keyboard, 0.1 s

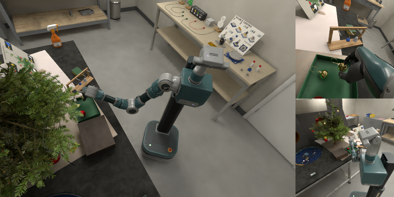R -342 1062 748, -27 96 -9, -29 0 96, 14, tips 15 27 124, 15 67 125, 7 45 62, -10 42 56, -22 42 51. Base. Camera 1137, 12 80 59, 99 -15 0

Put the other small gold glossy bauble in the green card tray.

> a4 f12 s3 j1 x14
